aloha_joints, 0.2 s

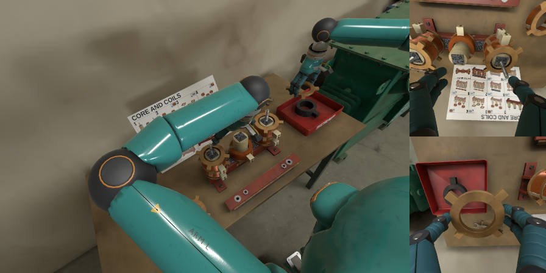R joints 90 78 -68 89 94 -87 -59, 537 -362 208, 6 -1 -100, -1 100 -1, 89, tips 0 -55 146, 12 50 147, -12 52 147. L joints 120 51 -84 112 86 -81 -2, 484 52 271, 38 1 -93, -1 100 1, 111, tips 0 65 145, 12 -63 147, -12 -64 147. Torso joints 451. Base. Camera 153 271 755, 60 -22 -77, -52 -84 -16
[2.098, 0.898, -1.465, 1.958, 1.505, -1.416, -0.034, 0.88, 0.000, 0.065, 0.145, 0.012, -0.063, 0.147, -0.012, -0.064, 0.147, 1.574, 1.365, -1.182, 1.551, 1.646, -1.525, -1.024, 0.71, 0.000, -0.055, 0.146, 0.012, 0.050, 0.147, -0.012, 0.052, 0.147, 0.451, 0.000, 0.000, 0.000]

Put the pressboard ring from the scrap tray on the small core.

[2.071, 1.064, -1.456, 2.101, 1.505, -1.411, -0.058, 0.88, 0.000, 0.065, 0.145, 0.012, -0.063, 0.147, -0.012, -0.064, 0.146, 1.668, 1.314, -1.196, 1.601, 1.669, -1.581, -0.903, 0.59, 0.000, -0.038, 0.146, 0.012, 0.036, 0.147, -0.012, 0.037, 0.147, 0.451, 0.000, 0.000, 0.000]
